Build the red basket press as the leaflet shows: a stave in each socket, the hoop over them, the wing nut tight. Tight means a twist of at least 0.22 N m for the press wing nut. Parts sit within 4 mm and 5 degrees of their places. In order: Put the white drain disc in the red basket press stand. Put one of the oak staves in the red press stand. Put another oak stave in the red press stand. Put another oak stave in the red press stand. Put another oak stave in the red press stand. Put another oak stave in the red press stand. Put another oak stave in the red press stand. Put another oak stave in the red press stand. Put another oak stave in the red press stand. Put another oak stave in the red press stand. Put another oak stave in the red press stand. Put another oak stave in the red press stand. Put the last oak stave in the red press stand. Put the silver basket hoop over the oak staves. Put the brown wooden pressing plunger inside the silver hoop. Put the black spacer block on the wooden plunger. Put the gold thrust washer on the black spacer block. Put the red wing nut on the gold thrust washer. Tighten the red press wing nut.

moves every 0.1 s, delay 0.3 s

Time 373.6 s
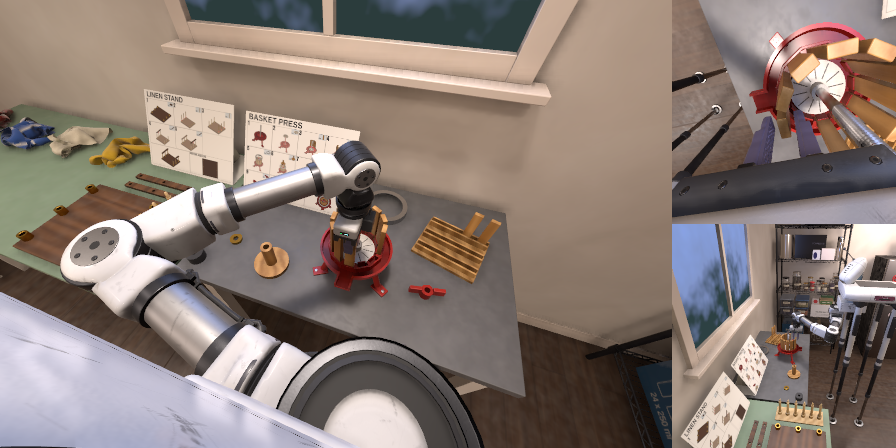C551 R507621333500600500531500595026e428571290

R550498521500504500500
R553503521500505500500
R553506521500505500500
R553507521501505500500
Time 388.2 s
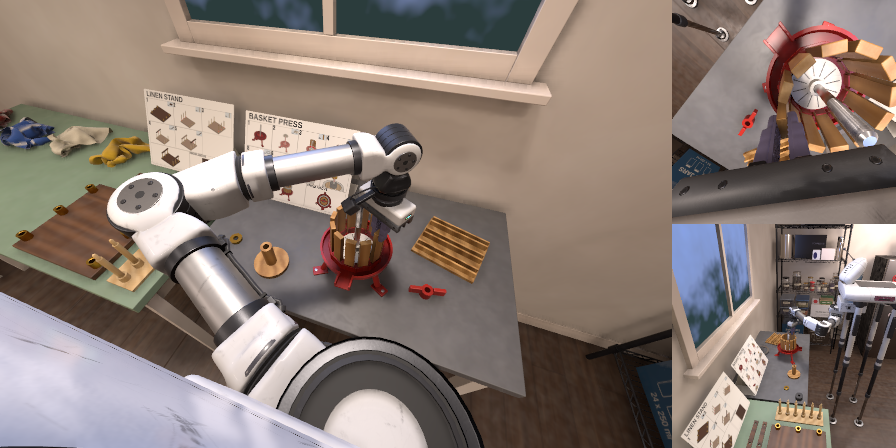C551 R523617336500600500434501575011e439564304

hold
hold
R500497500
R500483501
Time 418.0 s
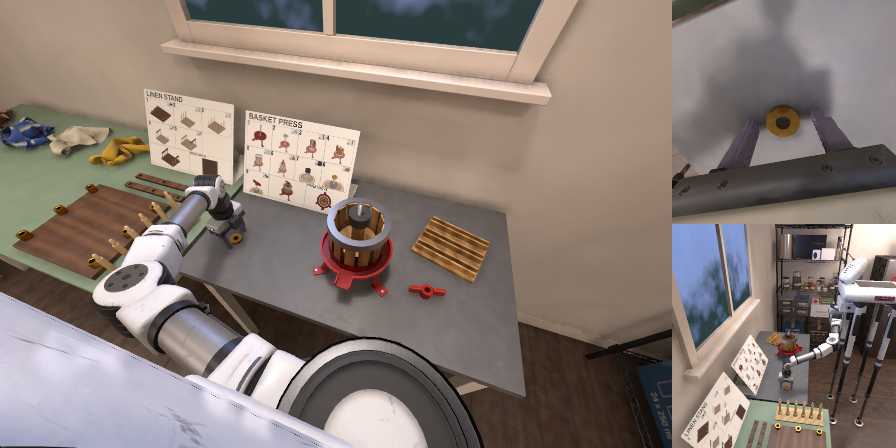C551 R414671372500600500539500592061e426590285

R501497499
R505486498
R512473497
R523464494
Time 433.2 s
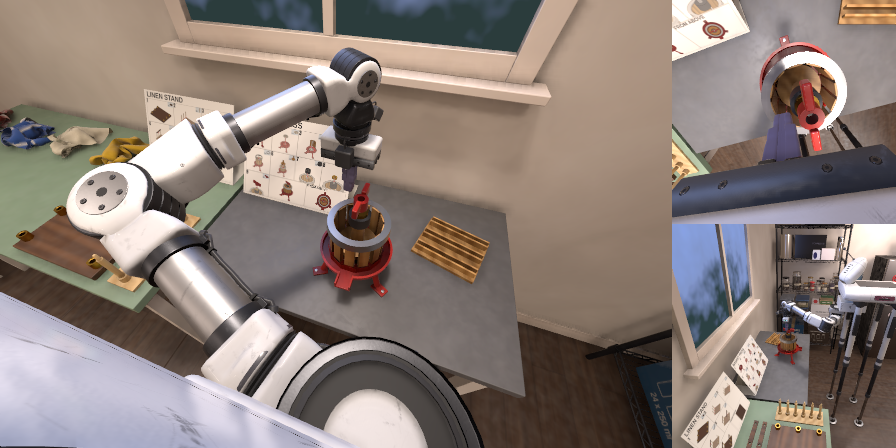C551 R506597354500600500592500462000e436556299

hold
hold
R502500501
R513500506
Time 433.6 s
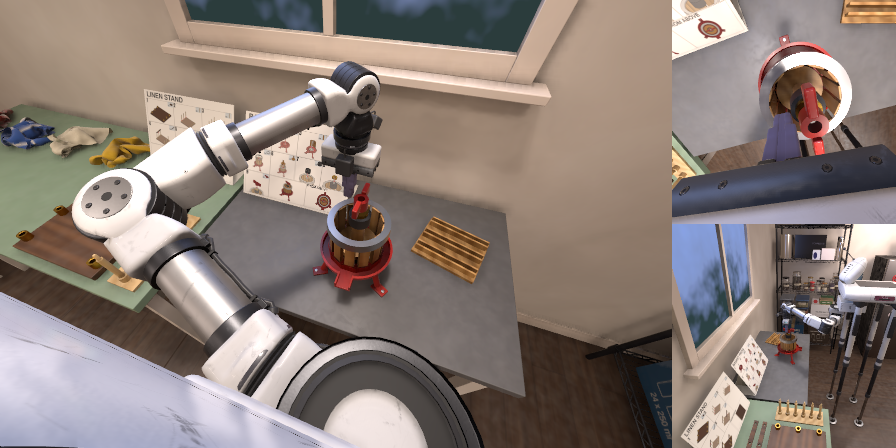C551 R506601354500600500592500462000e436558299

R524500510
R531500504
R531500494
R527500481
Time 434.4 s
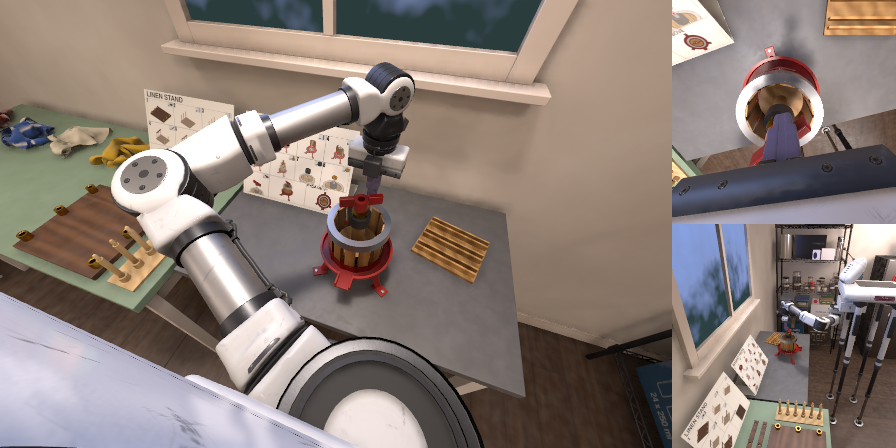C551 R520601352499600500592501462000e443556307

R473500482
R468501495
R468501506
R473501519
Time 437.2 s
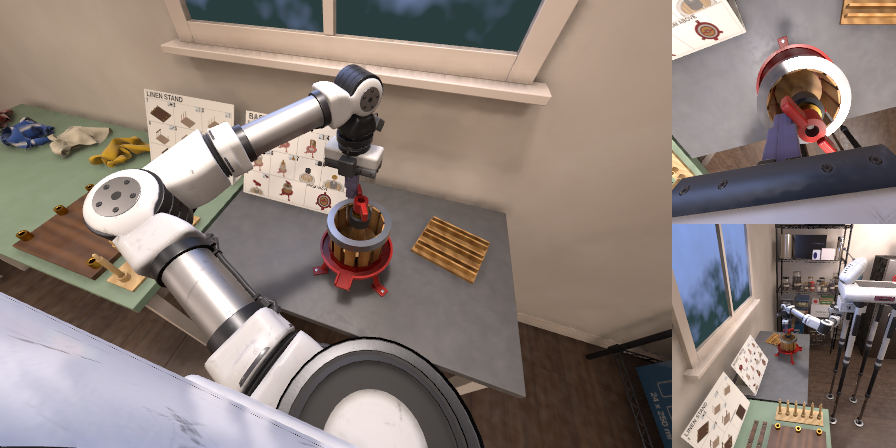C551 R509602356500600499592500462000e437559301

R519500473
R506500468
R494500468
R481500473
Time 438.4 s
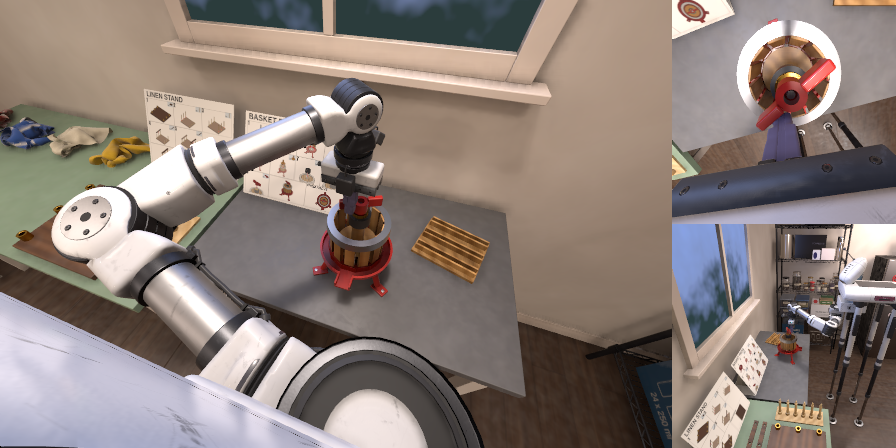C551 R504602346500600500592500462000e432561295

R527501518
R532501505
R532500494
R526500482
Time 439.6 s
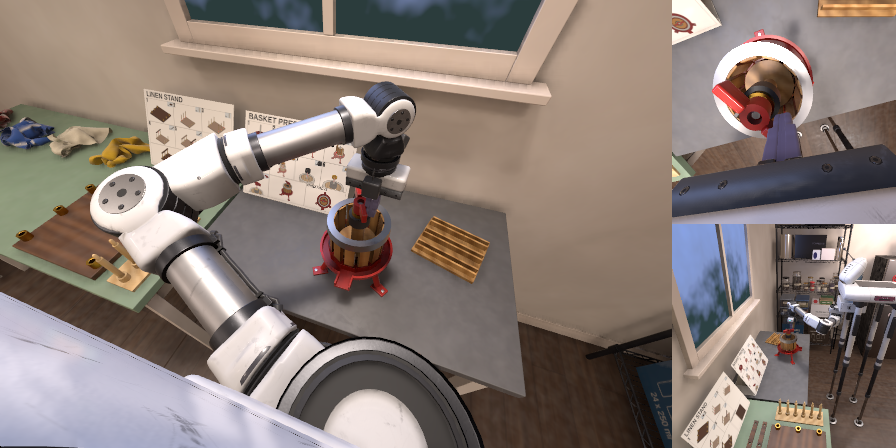C551 R517603341500600501592501462000e438559302

R483501515
R494501514
R499500512
R502500509
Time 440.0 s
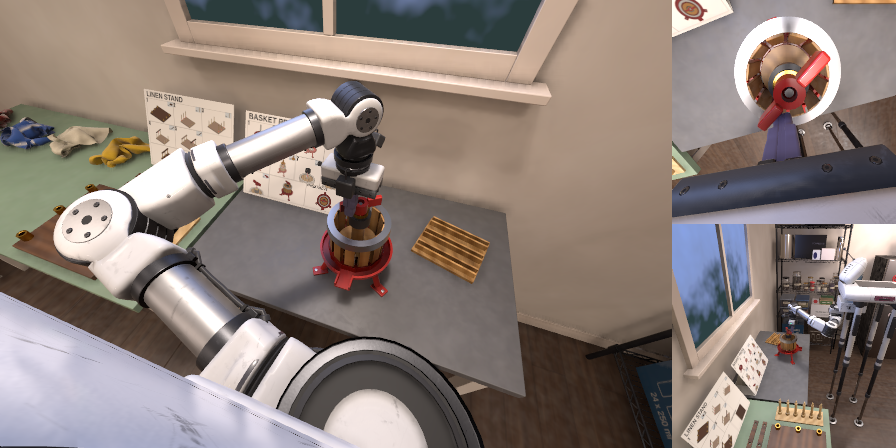C551 R505603342500600500592500462000e431562294

R503500508
R503500507
R503500507
hold
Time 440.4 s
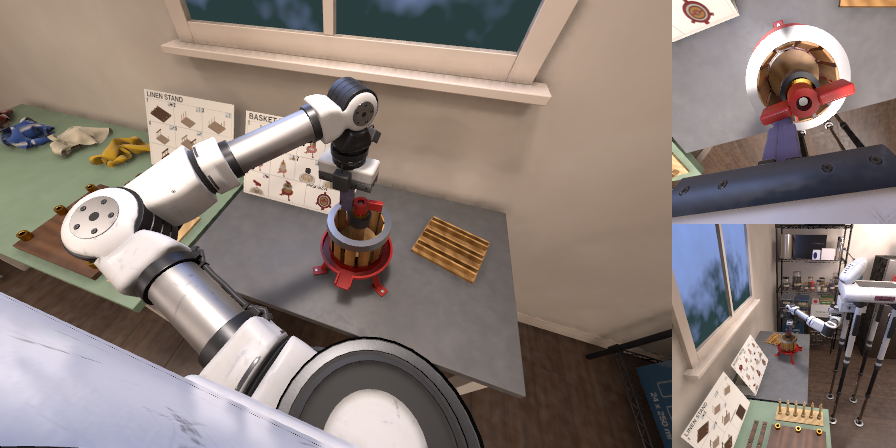C551 R504603346499600499592500462000e432562295

hold
hold
R501499498
R500496493
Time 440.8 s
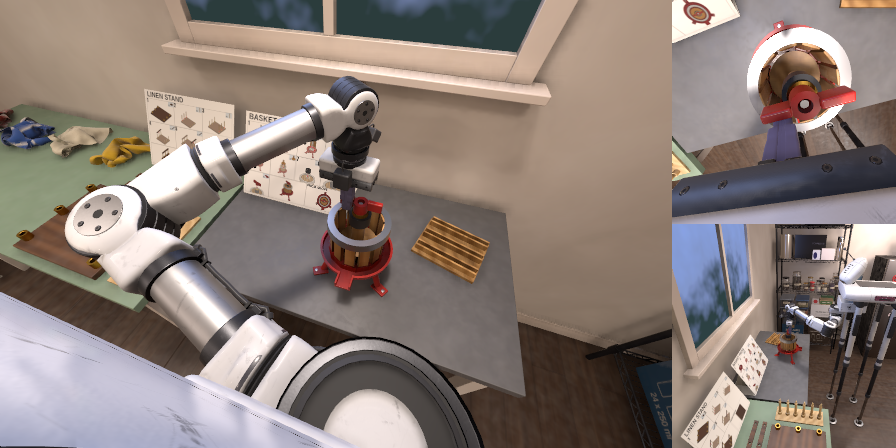C551 R505603347499600499592500462000e433562296

R499487491e496490492
R498475492501500500540e499478491
R497464490500500500540e499473489
R496459487500500500540e499475488
R495458484500500500540e498479487
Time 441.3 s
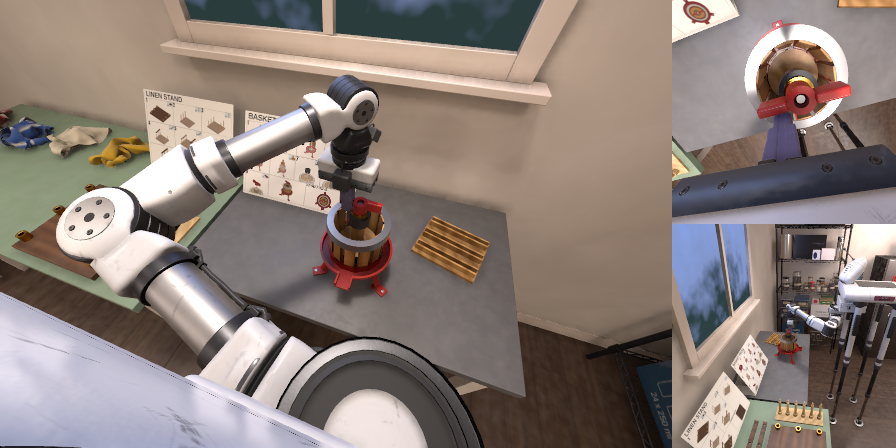C551 R504601345500600500592500462000e432561294

R494461483500500500540e498482487
R495469485499500500537
R497479490
R498490495
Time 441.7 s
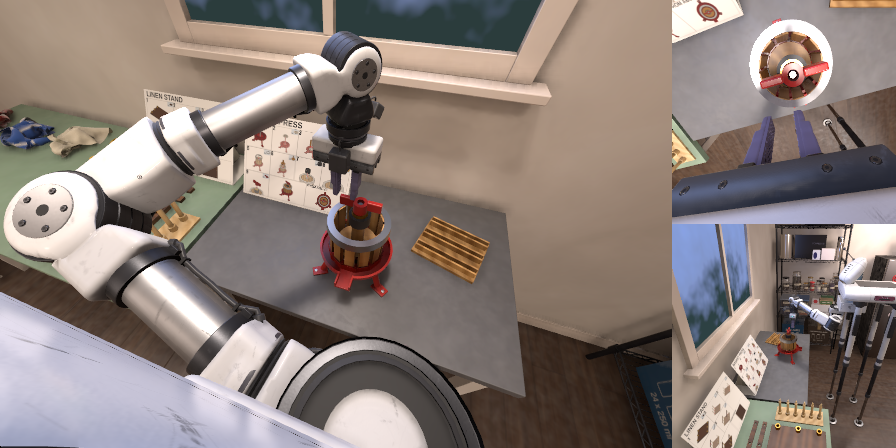C551 R503586340500600501592501462033e431551289

hold
R500500500
hold
hold
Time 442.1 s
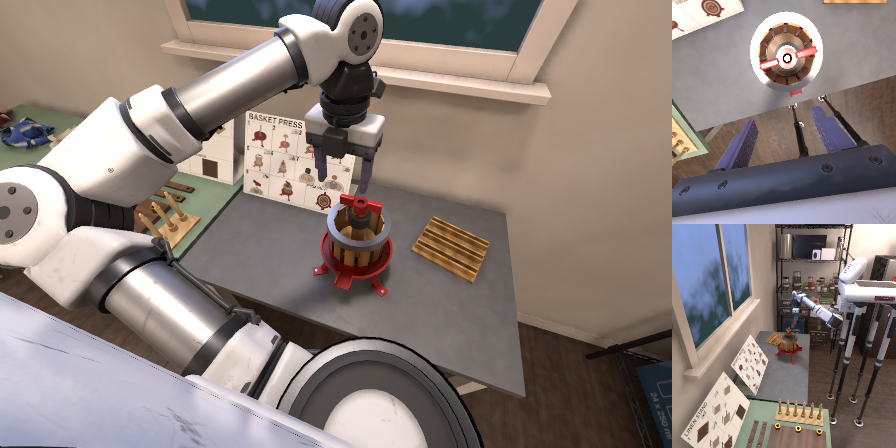C551 R502576335500600500592500462070e431546286

hold
hold
hold
hold
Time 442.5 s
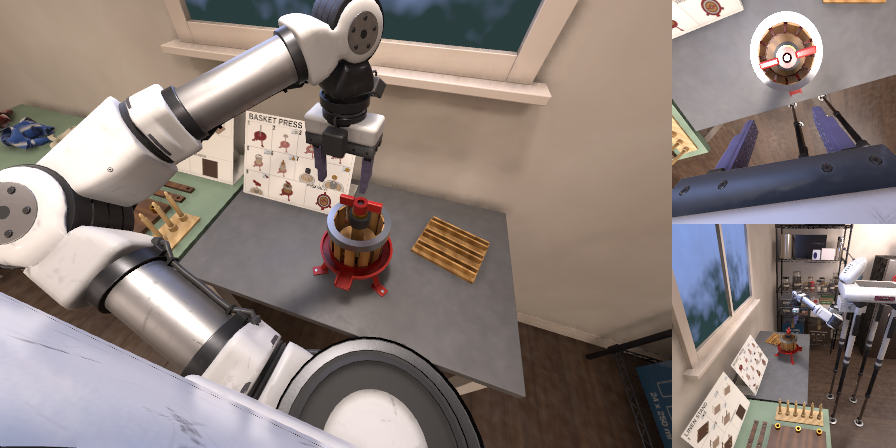C551 R502576335500600500592500462070e431546286

hold
hold
hold
hold
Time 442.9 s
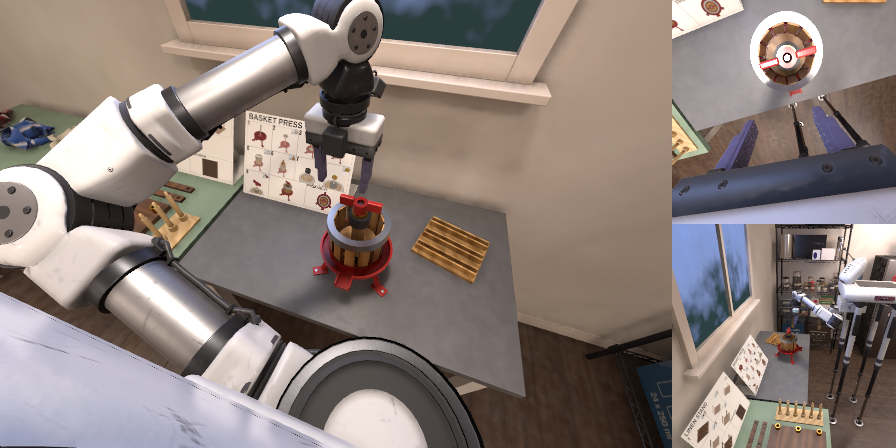C551 R502576335500600500592500462070e431546286

hold
hold
hold
hold
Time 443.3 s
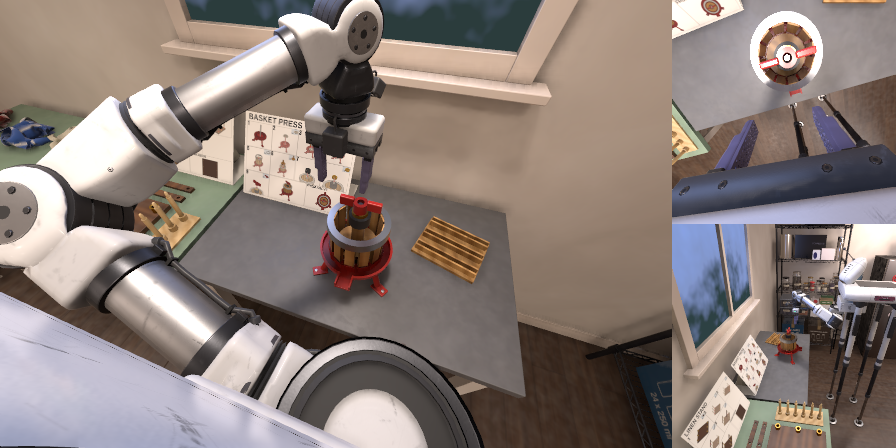C551 R502576335500600500592500462070e431546286

done
